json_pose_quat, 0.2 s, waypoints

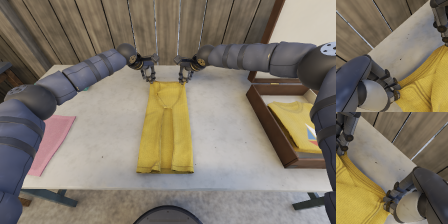R 714 -73 52, 2 14 -99, 97 25 5, 0, tips 16 41 124, 22 51 126, 6 51 126, -13 47 122, -28 49 109. L 721 81 53, 1 -14 -99, -96 26 -4, 0, tips 15 -39 124, 22 -52 126, 3 -48 126, -13 -47 122, -27 -49 110. Base. Head 0 49. Camera 128 0 483, 66 0 -75, 0 -100 0
{"right": {"position": [0.714, -0.073, 0.052], "rotation": [0.036, -0.608, -0.791, -0.060], "gripper": 0.000, "thumb": [0.016, 0.041, 0.124], "index": [0.022, 0.051, 0.126], "middle": [0.006, 0.051, 0.126], "ring": [-0.013, 0.047, 0.122], "little": [-0.028, 0.049, 0.109]}, "left": {"position": [0.721, 0.081, 0.053], "rotation": [0.040, 0.605, -0.793, 0.058], "gripper": 0.000, "thumb": [0.015, -0.039, 0.124], "index": [0.022, -0.052, 0.126], "middle": [0.003, -0.048, 0.126], "ring": [-0.013, -0.047, 0.122], "little": [-0.027, -0.049, 0.110]}, "base": [0.000, 0.000, 0.000], "head": [-0.001, 0.850]}

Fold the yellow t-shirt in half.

{"right": {"position": [0.672, -0.072, 0.097], "rotation": [-0.002, -0.608, -0.789, -0.089], "thumb": [0.021, 0.078, 0.101], "index": [0.018, 0.026, 0.113], "middle": [0.005, 0.038, 0.119], "little": [-0.028, 0.050, 0.109]}, "left": {"position": [0.677, 0.082, 0.097], "rotation": [0.002, 0.605, -0.792, 0.087], "thumb": [0.021, -0.079, 0.101], "index": [0.018, -0.028, 0.114], "middle": [0.005, -0.036, 0.119]}, "base": [0.001, 0.000, 0.001]}
